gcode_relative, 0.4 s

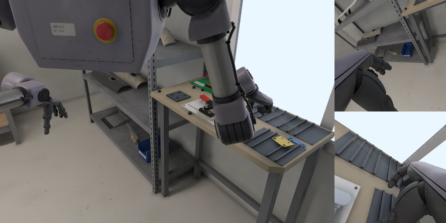R 412 -476 79, -1 -7 -100, 53 -85 6, 45, tips 15 4 125, 24 84 120, 5 43 74, -11 40 66, -27 38 60. L 180 300 116, 0 0 -100, -100 0 0, 96, tips 15 12 123, 26 -105 124, 5 -106 125, -16 -106 122, -40 -102 103. Base. Camera -570 -249 628, 86 14 -49, 16 -99 0

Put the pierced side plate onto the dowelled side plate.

T1 G91 G1 X-63.6 Y-65.1 Z-16.1 A-1.9 B1.7 C-10.9 S35.1
T1 M100 (thumb) 0.2 7.7 -10.5
T1 M100 (index) 0.0 -4.4 -6.0
